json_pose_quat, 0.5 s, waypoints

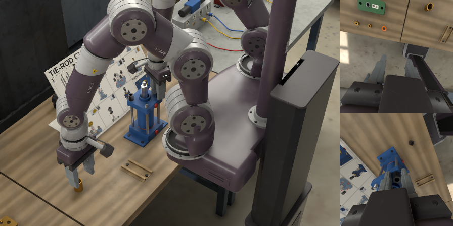R 380 -116 171, -1 0 -100, -93 38 1, 25. L 256 385 302, 0 0 -100, 0 -100 0, 46. Base. Camera -432 974 1321, 42 -60 -67, -82 -57 0
{"right": {"position": [0.380, -0.116, 0.171], "rotation": [0.003, 0.558, -0.830, -0.002], "gripper": 0.025}, "left": {"position": [0.256, 0.385, 0.302], "rotation": [0.002, -1.000, 0.001, -0.002], "gripper": 0.046}, "base": [0.000, 0.000, 0.000]}

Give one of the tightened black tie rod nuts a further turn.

{"right": {"position": [0.389, -0.106, 0.247], "rotation": [0.002, 0.634, -0.773, -0.001], "gripper": 0.028}, "left": {"position": [0.255, 0.386, 0.303]}}
